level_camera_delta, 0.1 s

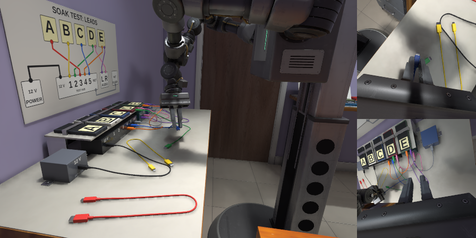R -8 18 1125, -43 88 -21, 16 31 94, 17. L 0 239 720, 13 87 -48, -97 1 -25, 12. Base. Camera 321, 0 29 96, 100 -2 0

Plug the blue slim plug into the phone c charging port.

R500500500 L486476506499531500497 B500500500
